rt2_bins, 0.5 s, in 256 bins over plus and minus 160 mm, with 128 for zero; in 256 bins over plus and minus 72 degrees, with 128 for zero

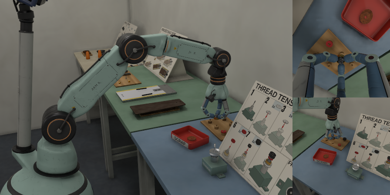R 543 -233 69, -1 0 -100, 8 100 0, 17, tips 0 -18 133, 14 7 133, -14 8 133. Base. Camera -444 -1064 661, 56 74 -36, 79 -62 -5

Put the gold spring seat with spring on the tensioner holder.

0 58 78 153 128 128 128 251 128 128 128 128 128 128 128 128 128 128 128 128
